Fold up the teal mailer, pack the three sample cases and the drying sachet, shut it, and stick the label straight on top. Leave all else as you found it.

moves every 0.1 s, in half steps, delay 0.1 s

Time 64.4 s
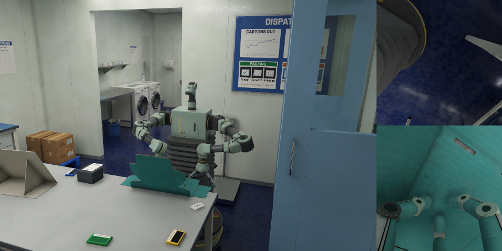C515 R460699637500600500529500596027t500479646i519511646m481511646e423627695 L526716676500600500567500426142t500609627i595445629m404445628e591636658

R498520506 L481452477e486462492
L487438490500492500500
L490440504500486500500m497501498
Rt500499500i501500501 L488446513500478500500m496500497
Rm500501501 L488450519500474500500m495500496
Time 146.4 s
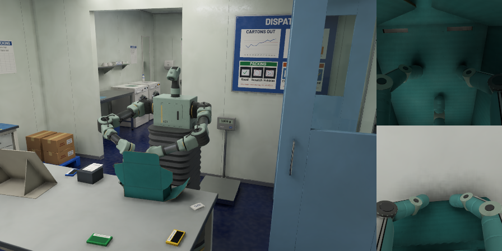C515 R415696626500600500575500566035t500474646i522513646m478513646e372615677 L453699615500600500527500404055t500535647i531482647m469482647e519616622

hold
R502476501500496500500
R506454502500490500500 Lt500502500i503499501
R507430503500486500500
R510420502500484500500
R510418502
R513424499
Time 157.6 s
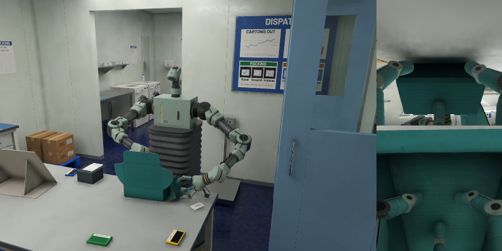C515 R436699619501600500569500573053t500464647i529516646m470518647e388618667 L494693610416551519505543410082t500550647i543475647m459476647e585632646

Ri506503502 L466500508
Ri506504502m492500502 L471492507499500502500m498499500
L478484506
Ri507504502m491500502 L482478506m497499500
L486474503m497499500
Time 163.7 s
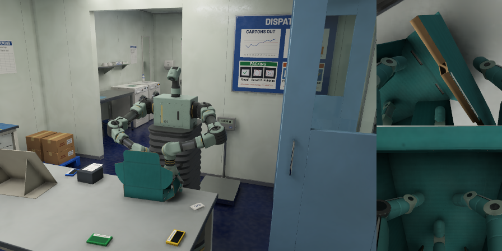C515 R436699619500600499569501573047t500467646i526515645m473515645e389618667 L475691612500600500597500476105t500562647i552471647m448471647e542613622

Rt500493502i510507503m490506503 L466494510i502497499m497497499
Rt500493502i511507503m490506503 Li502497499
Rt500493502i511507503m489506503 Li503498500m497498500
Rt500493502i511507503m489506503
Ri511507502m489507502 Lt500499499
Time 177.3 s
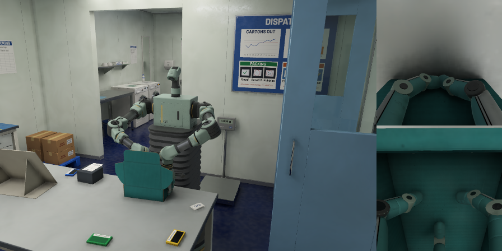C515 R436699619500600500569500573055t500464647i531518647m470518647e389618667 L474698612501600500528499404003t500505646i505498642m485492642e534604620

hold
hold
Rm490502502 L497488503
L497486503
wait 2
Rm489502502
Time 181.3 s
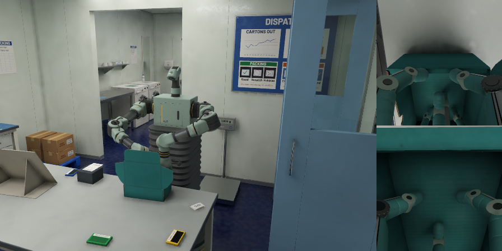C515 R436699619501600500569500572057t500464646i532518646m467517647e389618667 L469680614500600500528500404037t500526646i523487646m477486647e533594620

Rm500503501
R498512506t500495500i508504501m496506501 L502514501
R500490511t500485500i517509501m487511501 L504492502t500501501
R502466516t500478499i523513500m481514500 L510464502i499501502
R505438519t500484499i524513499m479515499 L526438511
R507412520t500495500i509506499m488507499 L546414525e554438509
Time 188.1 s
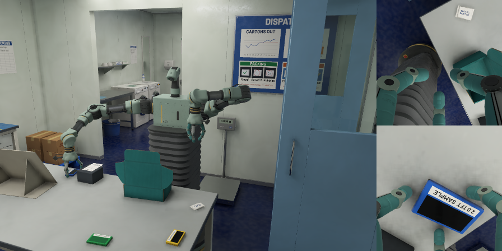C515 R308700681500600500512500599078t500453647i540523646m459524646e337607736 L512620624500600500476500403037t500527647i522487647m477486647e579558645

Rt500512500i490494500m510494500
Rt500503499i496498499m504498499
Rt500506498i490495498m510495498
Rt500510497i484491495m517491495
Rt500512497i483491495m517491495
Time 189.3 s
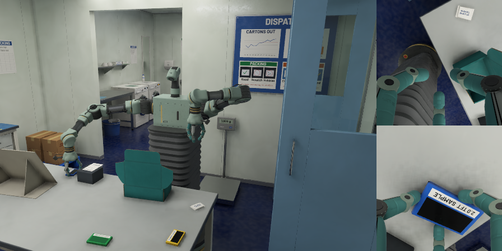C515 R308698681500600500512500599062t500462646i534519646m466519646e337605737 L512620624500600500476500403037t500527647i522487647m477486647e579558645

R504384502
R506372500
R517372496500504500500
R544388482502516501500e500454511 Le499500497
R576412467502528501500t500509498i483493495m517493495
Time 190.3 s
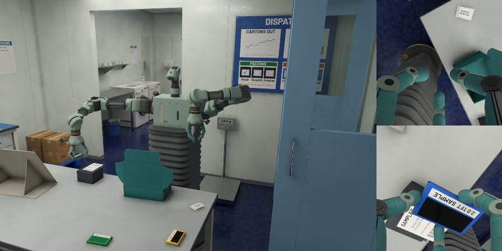C515 R329669671499600500537500593062t500462646i534519646m466519646e337594739 L512620624500600500476500403037t500527647i522487647m477486647e579558645

R645498437500552500500e510498422
R645500437501552498500i482494495m518494495e515496411
R645498437499552497500
R645498437499552497500
R645498437498552499500
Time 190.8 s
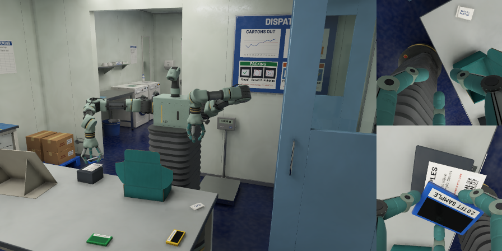C515 R358669658500600500568500573062t500462646i534520646m466520646e339593724 L512620624500600500476500403037t500527647i522487647m477486647e579558645

R645500437500552500500
R643500436500552500500
R643500436500552500500
R645498437498552499500
R644500438498552499500
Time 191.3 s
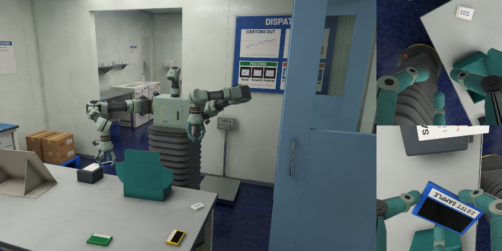C515 R385669646499600500588500547062t500462646i534520646m466520646e347596703 L512620624500600500476500403037t500527647i522487647m477486647e579558645

R644498438498552499500
R643500438501552498500
R643498436501552498500
R643500438501552498500
R643500436498552499500
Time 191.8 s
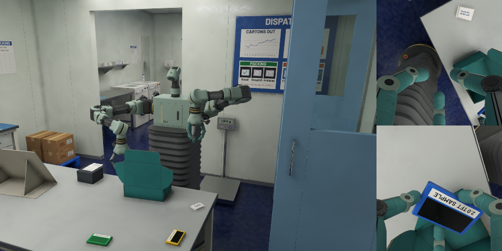C515 R412670633500600501599500515062t500462646i534520646m466520646e363600682 L512620624500600500476500403037t500527647i522487647m477486647e579558645

R643502438498552499500
R640510439498550499500
R621534448498544499500
R597564458498536499500
R562594476
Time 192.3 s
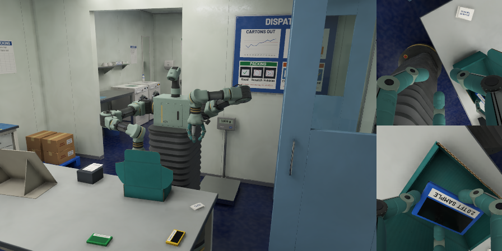C515 R435672623500600500599500486062t500462646i534520646m466520646e383607667 L512620624500600500476500403037t500527647i522487647m477486647e579558645

R533610488i481494495m519494495
R512608496
R504596502498502499500
R501580503
R500562504
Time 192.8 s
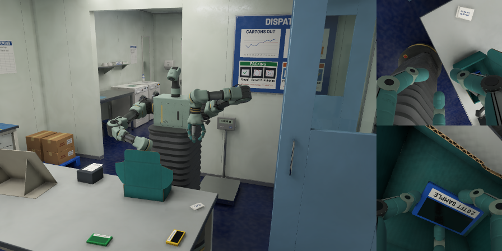C515 R441692620500600500598500479062t500462646i534520646m466520646e390620667 L512620624500600500476500403037t500527647i522487647m477486647e579558645

R500540504
R498522504t500508499i481495495m519495495
hold
R499500502500500500500
hold
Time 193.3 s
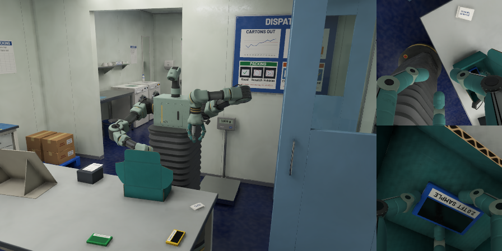C515 R441699620500600500598500479062t500462646i534520646m466520646e391624667 L512620624500600500476500403037t500527647i522487647m477486647e579558645

hold
Rt500505499i486496497m514496497
R498498504t500502499i495499499m505498499
Rt500499500i501500500m499500500
Rt500498500i502501500m498501500
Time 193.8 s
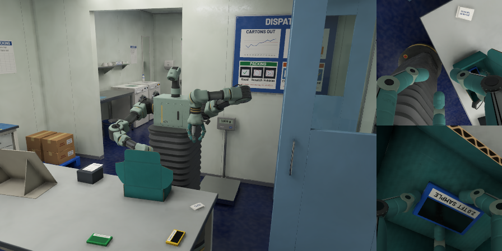C515 R442699620500600500598500479064t500461646i535521646m465521646e391624667 L512620624500600500476500403037t500527647i522487647m477486647e579558645

Rt500497500i502501500m498502500
Rt500496500i503502500m497502500
Rt500489500i509505500m491505500
Ri507504500m493504500
Rm495502500
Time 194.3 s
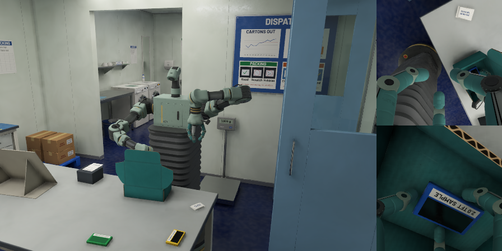C515 R441699620500600500598500479082t500452647i542525646m458525647e391624667 L512620624500600500476500403037t500527647i522487647m477486647e579558645

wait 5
R497498503
R494498504
hold
hold
hold
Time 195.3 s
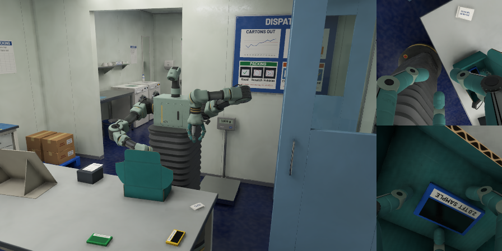C515 R441699621500600500598500479085t500449646i544525646m456525647e390624667 L512620624500600500476500403037t500527647i522487647m477486647e579558645

hold
R501468503
R501438503
R499398502
R496372505
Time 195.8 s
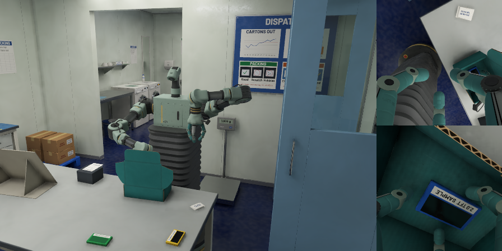C515 R441692620500600500598500479085t500449646i544525646m456525647e389620667 L512620624500600500476500403037t500527647i522487647m477486647e579558645

R486358514500494500500
R472356525500486500500
R450366542502474501500e438400524
R430380560502464501500e424406538
R414394573502456501500e412410557
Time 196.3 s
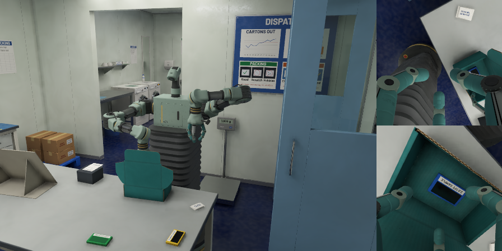C515 R435667625500600500599500489085t500449646i544526646m456525647e380602669 L512620624500600500476500403037t500527647i522487647m477486647e579558645

R407402579500452500500e406420570
R406406582500450500500
R406406582502448501500
R403406583502448501500
R403406583502448501500
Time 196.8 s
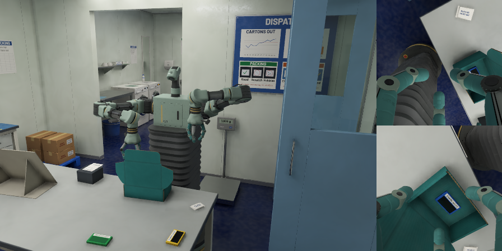C515 R418650639500600500598500521085t500449646i544526646m456525647e363587683 L512620624500600500476500403037t500527647i522487647m477486647e580558645

R404406581500448500500
R404408581502450501500
R404408581502450501500
R404408581502450501500
R409412579502450501500
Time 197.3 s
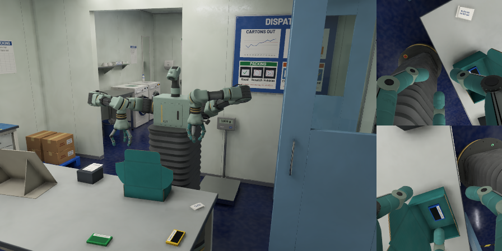C515 R397631655500600500584501554085t500449646i544526646m456525647e350575704 L512620624500600500476500403037t500527647i522487647m477486647e579558645

R416418573500454500500
R432432561500462500500
R449448546500472500500
R469468528502482501500
R485482515
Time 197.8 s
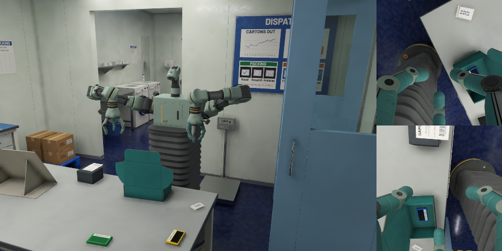C515 R386620665500600499571501570085t500449646i544526646m456525647e344570721 L512620624500600500476500403037t500527647i522487647m477486647e579558645

hold
hold
hold
hold
hold
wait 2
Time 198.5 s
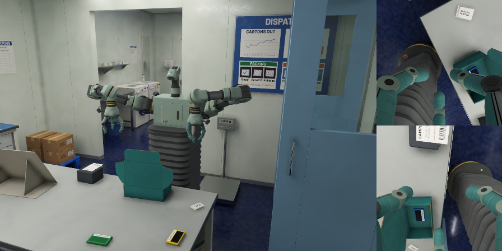C515 R385620665500600500570500572085t500449646i544526646m456525647e344569721 L512620624500600500476500403037t500527647i522487647m477486647e579558645

R502498501
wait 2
B500500502
B500499506
B500497513
B500495521
B500493528
B501491535
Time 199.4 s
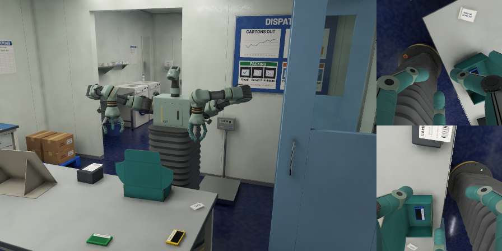C515 R388620660499600500566500575085t500449646i544526646m456525647e344569714 L517620626500600500481500402037t500527647i522487647m477486647e583558651

B501489542
B501488549
B500487555
B501486560
B501484566
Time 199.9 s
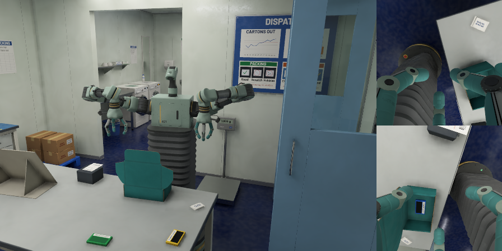C515 R395620648500600500554500584085t500449646i544526646m456525647e344569692 L528620634500600500496500400037t500527647i522487647m477486647e590558671

B502483571
B501482576
B502481579
B502480583
B502479586
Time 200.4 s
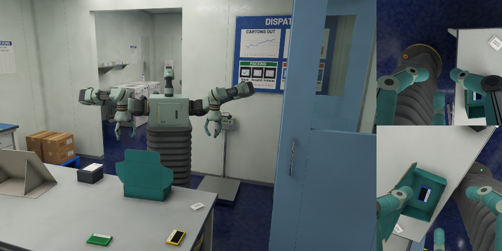C515 R415620629499600500528500596085t500449646i544526646m456525647e352569659 L546620653500600500524500403037t500527647i522487647m477486647e595558703

B502479589
B502478590
B502478591
B502478592
B502478592
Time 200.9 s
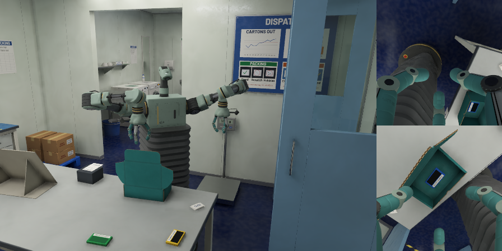C515 R438620617500600500500500600085t500449646i544526646m456525647e372569625 L557620676500600500550500414037t500527647i522487647m477486647e590558742

B502478592
B502479590
B502479588
B502479585
L499498502 B502480583
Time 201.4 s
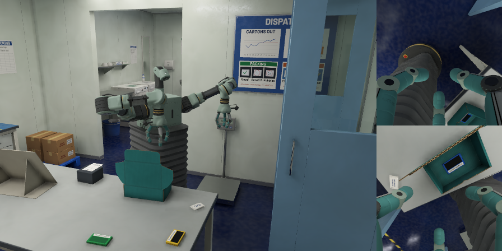C515 R468620611500600500469500595085t500449646i544526646m456525647e402569598 L562620704500600500575500434037t500527647i522487647m477486647e573558777

B502481579
B502482575
B501483570
B501485565
B501486559
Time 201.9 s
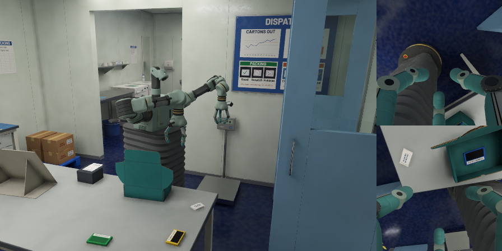C515 R493620613500600500445500584085t500449646i544526646m456525647e432569584 L560620728500600500590500455037t500527647i522487647m477486647e552558800

B501487554
B501488548
B501490541
B500492533
B500494526
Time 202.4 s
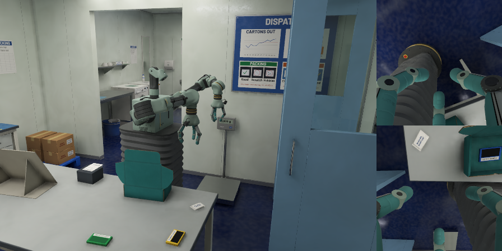C515 R508620618500600500432500573085t500449646i544526646m456525647e452569579 L554620743500600500596500471037t500527647i522487647m477486647e536558812

B500495520
B500497513
hold
hold
hold
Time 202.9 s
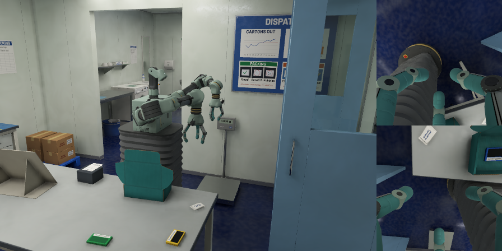C515 R512620620500600500428500569085t500449646i544526646m456525647e457569579 L552620747500600500597500476037t500527647i522487647m477486647e531558814

R488500482500498500500t500497500i503501500m497502500
R474502457500494500500
R458506422500492500500
R446508395500488500500
R434510376500486500500
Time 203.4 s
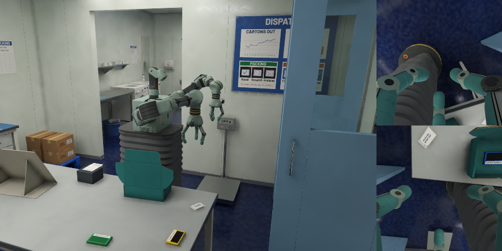C515 R509620614500600500426500567091t500447646i546526646m454527647e448571576 L553620747500600500597500476037t500527647i522487647m477486647e531558814

R429512367500484500500
R426512364500484500500
R429514363500484500500
R429514363498484499500
R426514364498484499500
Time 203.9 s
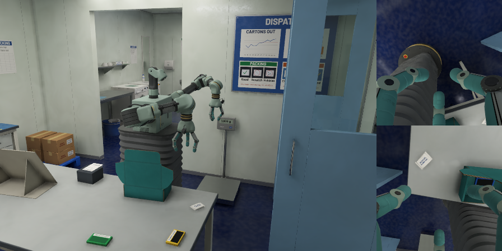C515 R497623588500600500420500560091t500446646i546526646m453527647e428579572 L552620747500600500597500476037t500527647i522487647m477486647e531558814

R421516366497484501500
R418518369499484502500
R414522372499484502500
R410526376500484500500
R404530382498484499500
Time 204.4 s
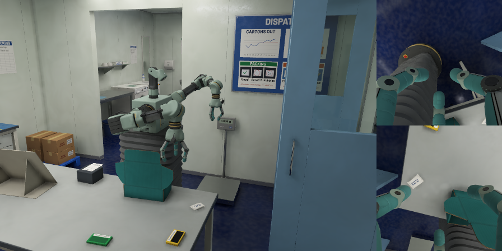C515 R483627563500600501414500551091t500446646i547526646m453527647e414588572 L552620747500600500597500476037t500527647i522487647m477486647e531558814

R397534388497484501500
R392540395497482501500
R387544401497482501500
R384548409499484502500
R379550416499484502500
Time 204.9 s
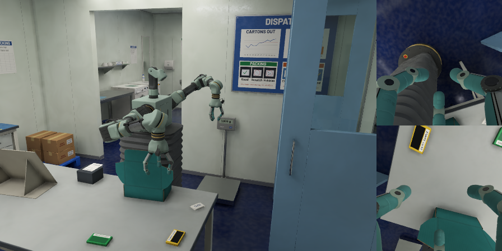C515 R464634542501600500409500542091t500446646i547526646m453527647e404598574 L552620747500600500597500476037t500527647i522487647m477486647e531558814

R377552421499484502500e449528518
R375556425498484499500e452518517
R374556428498484499500e454508518
R373558430498486499500e463510515
R374562433497486501500
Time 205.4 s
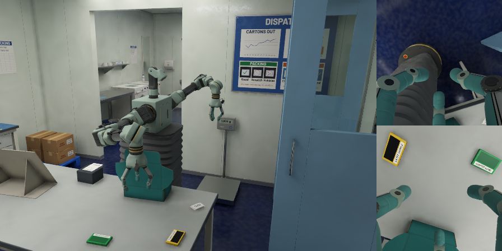C515 R441645526501600501405500532091t500446646i547526646m453527647e395603578 L552620747500600500597500476037t500527647i522487647m477486647e531558814

R378572439497488501500
R385586448497490501500
R392598458498492499500
R403610469e493532506
R412616477e498534504
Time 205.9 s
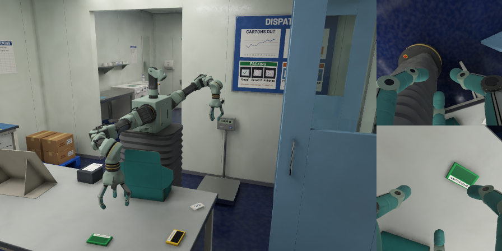C515 R419661515500600501403500525091t500446646i547526646m453527647e391606579 L552620747500600500597500476037t500527647i522487647m477486647e531558814

R428606485e504534502
R444588490497500501500e510530498
R463556496
hold
hold
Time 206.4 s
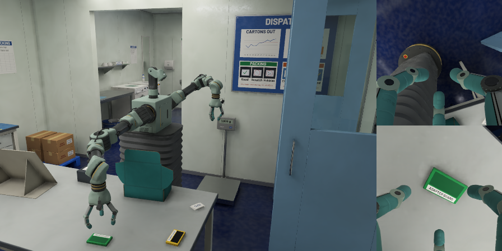C515 R408679512500600500403500525091t500446646i547526646m453527647e392611580 L552620747500600500597500476037t500527647i522487647m477486647e531558814

hold
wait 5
R500496504
hold
R500496504
hold
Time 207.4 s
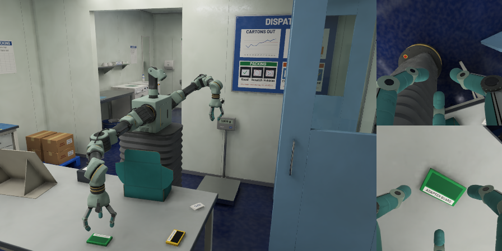C515 R407680512500600500403500525091t500446646i547526646m453527647e392611580 L552620747500600500597500476037t500527647i522487647m477486647e531558814

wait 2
Re502484496
hold
Re503470493
Re506470492
hold
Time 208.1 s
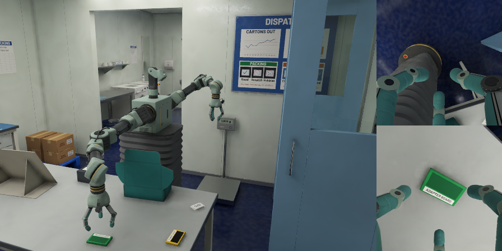C515 R407680512500600500403500525091t500446646i547526646m453527647e392608580 L552620747500600500597500476037t500527647i522487647m477486647e531558814

Re507470494
hold
Re510470491
hold
Re513474490
